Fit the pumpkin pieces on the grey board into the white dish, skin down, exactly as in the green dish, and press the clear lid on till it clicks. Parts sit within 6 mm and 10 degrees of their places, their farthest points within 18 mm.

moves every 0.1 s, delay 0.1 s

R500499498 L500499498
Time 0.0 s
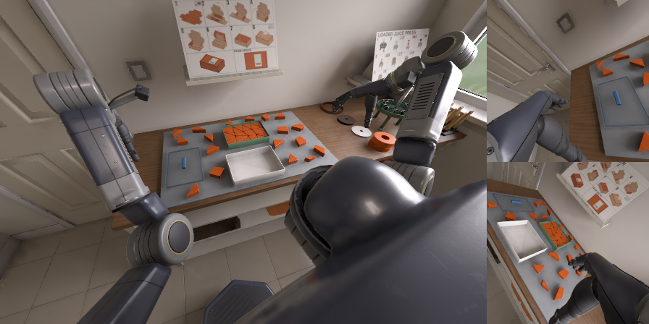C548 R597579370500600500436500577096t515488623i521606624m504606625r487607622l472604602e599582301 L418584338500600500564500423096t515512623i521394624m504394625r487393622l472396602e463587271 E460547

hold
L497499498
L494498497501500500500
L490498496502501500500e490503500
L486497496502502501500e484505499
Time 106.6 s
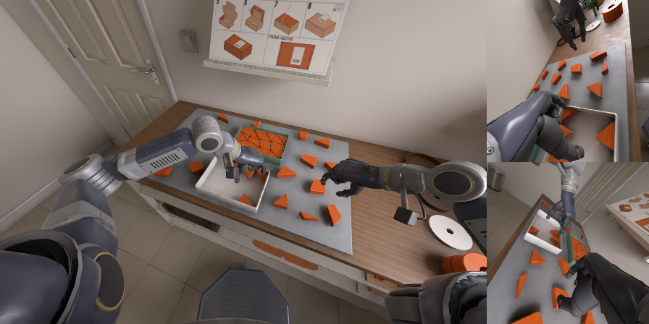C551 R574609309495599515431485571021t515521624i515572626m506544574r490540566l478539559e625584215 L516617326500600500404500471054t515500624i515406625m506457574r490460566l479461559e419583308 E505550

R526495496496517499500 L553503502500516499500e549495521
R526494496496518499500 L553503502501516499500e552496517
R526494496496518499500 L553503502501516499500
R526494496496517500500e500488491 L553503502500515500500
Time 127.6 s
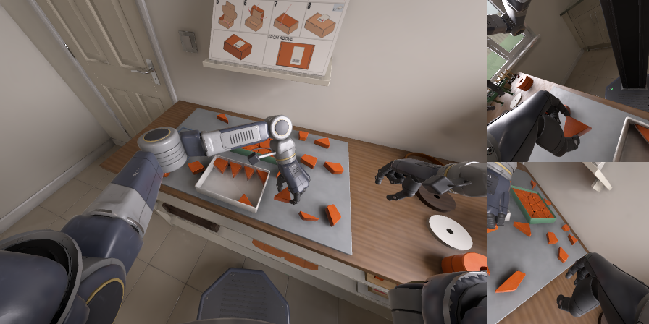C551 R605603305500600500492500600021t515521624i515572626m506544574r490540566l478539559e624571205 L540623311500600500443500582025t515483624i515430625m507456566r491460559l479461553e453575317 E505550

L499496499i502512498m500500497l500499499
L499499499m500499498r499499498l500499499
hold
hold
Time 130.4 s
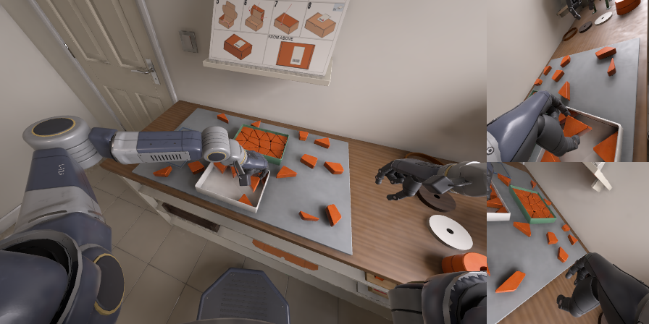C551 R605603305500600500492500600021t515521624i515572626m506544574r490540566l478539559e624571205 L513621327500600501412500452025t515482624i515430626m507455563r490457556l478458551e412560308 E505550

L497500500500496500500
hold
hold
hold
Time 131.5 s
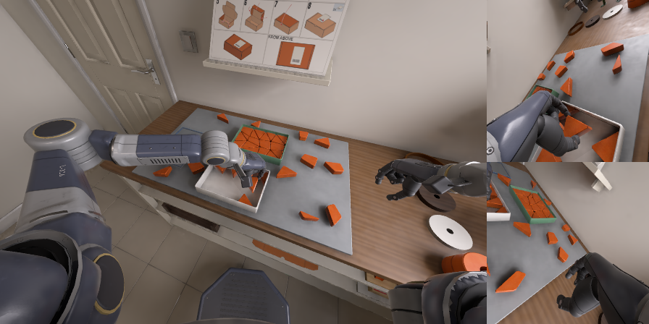C551 R605603305500600500492500600021t515521624i515572626m506544574r490540566l478539559e624571205 L513624327500600500414500448025t515482624i515430626m507455563r490457556l478458551e412562308 E505550

L499515499e502506501
L499513499
L499512499
L499511499
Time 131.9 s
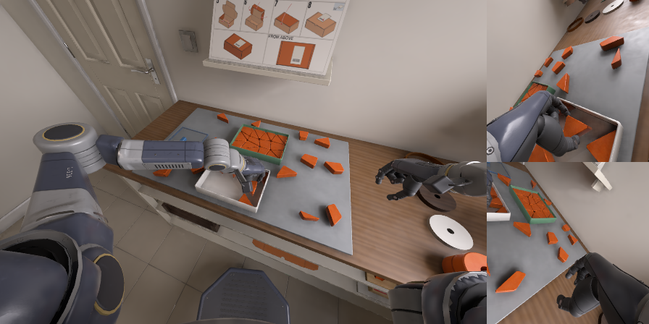C551 R605602305500600500492500600021t515521624i515572626m506544574r490540566l478539559e624571205 L513630327500600500415500448025t515482624i515430626m507455563r490457556l478458551e413564308 E505550

L499509499
L499506499
L499503499
hold
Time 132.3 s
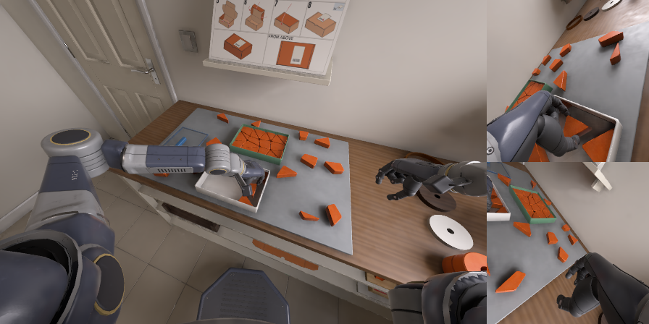C551 R605602305500600500492500600021t515521624i515572626m506544574r490540566l478539559e624571205 L513634327500600500415500448025t515483624i515430626m507455563r490457556l478458551e413568308 E505550

hold
Lt501494500i501506499
Lt500501500i500501500
Lt500501500i500498500
Lt500502500i500497500
Lt500503500i500496500
Lt500505500i500493500m500501503r500501502l500501501
Lt500502500m500501507r500504504l501502505
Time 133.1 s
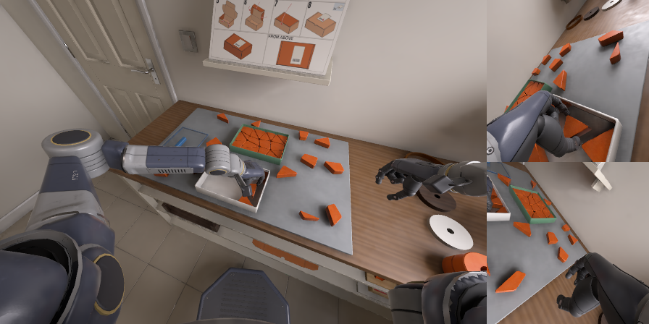C551 R605602305500600500492500600021t515521624i515572626m506544574r490540566l478539559e624571205 L512634327500600500415500448031t515486624i515426626m507455563r490457556l478458551e413568308 E505550

Lt500499500m500502507r500501505l500501504
Lm500500506r500501503l501502504
Lt500498500m500500505r500499504l500501504
L500496499l501501504
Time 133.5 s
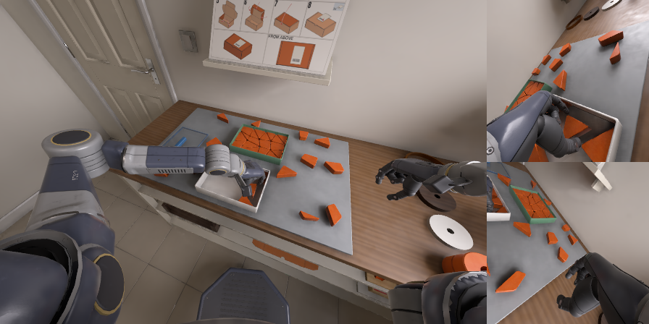C551 R605602305500600500492500600021t515521624i515572626m506544574r490540566l478539559e624571205 L513634327500600500415500448033t515486624i515421626m507457571r490459561l478461555e413568308 E505550

L500490499r500499503l500499503
L497486500499500501500r500500502l501500502
L493486502497500505500l500500501
L488490504495500509500r500501501
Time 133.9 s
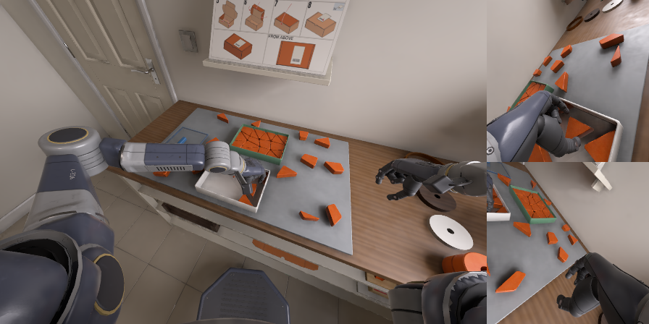C551 R605602305500600500492500600021t515521624i515572626m506544574r490540566l478539559e624571205 L512630327498600499415498447032t515486624i515421626m507457574r490458564l479461559e413563308 E505550

Re500500501 L485494505493500512500r500501501e509479505
L484498505492500512500e509483505
L487502504493500510500r500501501e510490505
L491507501495500507500
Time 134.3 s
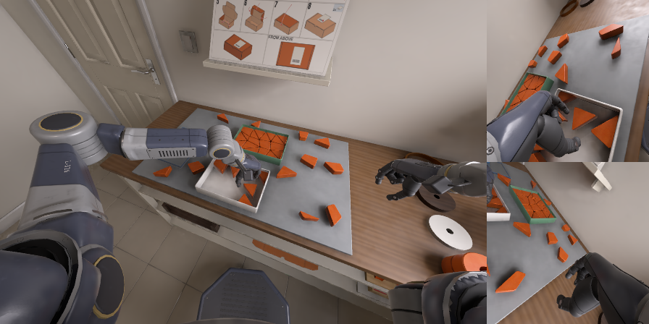C551 R605603305500600500492500600021t515521624i515572626m506544574r490540566l478539559e624572205 L505628329482598489417478449032t515486624i515421626m507457574r490459565l478461560e417557310 E505550

L496511496498500504500
L500510490
L503505486500500500500
L503501484
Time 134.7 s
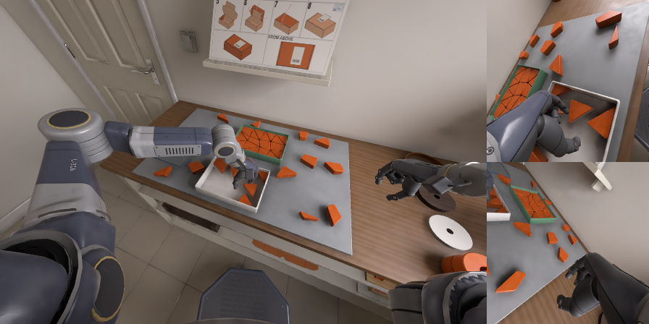C551 R605603305500600500492500600021t515521624i515572626m506544574r490540566l478539559e624572205 L504632327476596486418472449032t515486624i515421626m507457574r490460566l478461560e419558311 E505550

L503499483
L503499484
L502500486e502498501
L501500489e502498501
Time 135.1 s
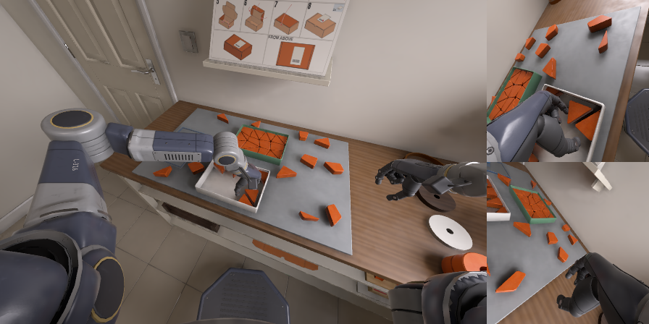C551 R605603305500600500492500600021t515521624i515572626m506544574r490540566l478539559e624572205 L506633320476596486418472449032t515486624i515421626m507457574r490460566l478461560e419558312 E505550

L501499492e502498501
L501499495
hold
L499498500
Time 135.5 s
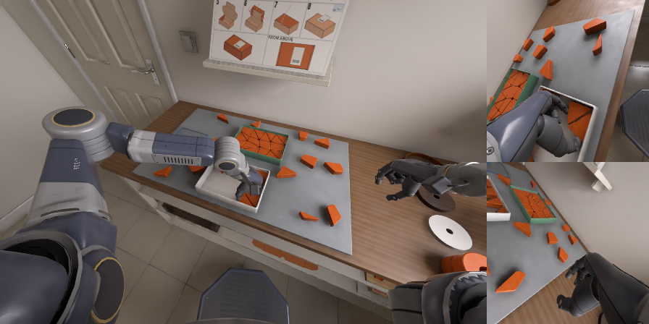C551 R605603305500600500492500600021t515521624i515572626m506544574r490540566l478539559e624572205 L506633318476596486418472449032t515486624i515421626m507457574r490460566l478461560e420557312 E505550

L498496501
L498489503
L497481504
L497478505
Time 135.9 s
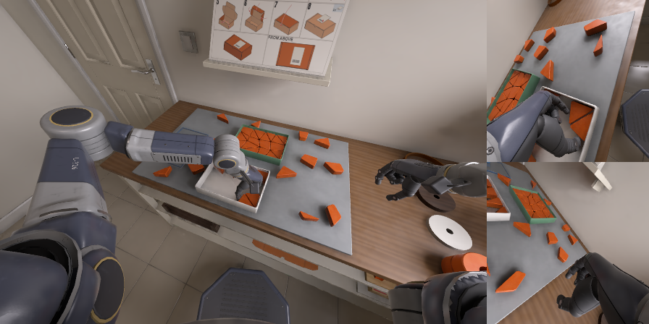C551 R605603305500600500492500600021t515521624i515572626m506544574r490540566l478539559e624572205 L506629319476596486418472449032t515486624i515421626m507457574r490460566l478461560e419555311 E505550

L498480504
L499486502e500492499
L499494500e499493499
Le500498500
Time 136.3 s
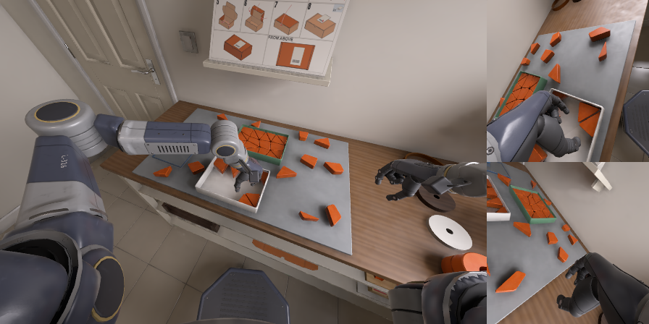C551 R605603305500600500492500600021t515521624i515572626m506544574r490540566l478539559e624572205 L506622321476596486418472449032t515486624i515421626m507457574r490460566l478461560e418552311 E505550

hold
hold
hold
hold
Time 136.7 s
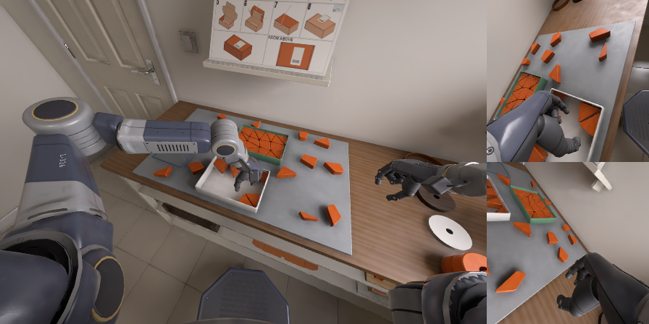C551 R605603305500600500492500600021t515521624i515572626m506544574r490540566l478539559e624572205 L506622321476596486418472449032t515486624i515421626m507457574r490460566l478461560e418552311 E505550

hold
L499492499
L499485499
L499483499
L499484499
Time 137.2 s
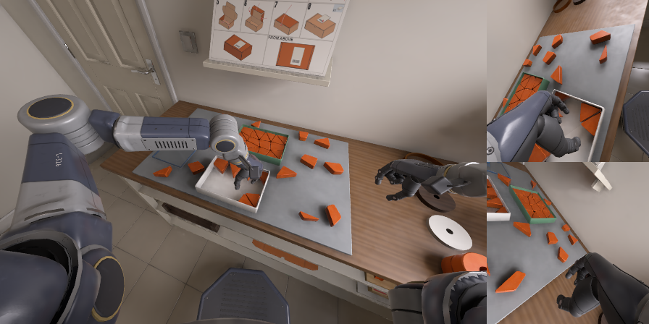C551 R605603305500600500492500600021t515521624i515572626m506544574r490540566l478539559e624572205 L506617321477596486418473449032t515486624i515421626m507457574r490460566l478461560e418550310 E505550

L499490499
hold
hold
hold
B500499497
